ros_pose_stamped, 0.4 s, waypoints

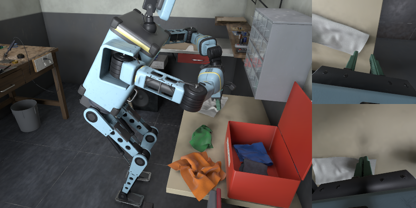R 526 -15 47, 21 3 -98, -14 -99 -6, 2. L 521 223 75, 23 -11 -97, 19 98 -7, 36. Base. Camera 430 -1146 672, -19 85 -49, 97 22 0
right_pose: {position: {x: 0.5255, y: -0.0152, z: 0.0469}, orientation: {x: -0.992, y: 0.071, z: -0.104, w: 0.024}}
right_gripper: {position: 0.0018}
left_pose: {position: {x: 0.5209, y: 0.2228, z: 0.0749}, orientation: {x: 0.090, y: 0.987, z: -0.045, w: 0.122}}
left_gripper: {position: 0.0358}
base: {forward: 0.0000, left: 0.0000, turn_left: 0.000}

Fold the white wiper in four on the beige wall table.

right_pose: {position: {x: 0.5094, y: -0.0065, z: 0.0747}, orientation: {x: -0.992, y: 0.106, z: -0.066, w: 0.026}}
right_gripper: {position: 0.0000}
left_pose: {position: {x: 0.5208, y: 0.2226, z: 0.0747}, orientation: {x: 0.090, y: 0.987, z: -0.045, w: 0.122}}
base: {forward: -0.0003, left: -0.0001, turn_left: 0.000}
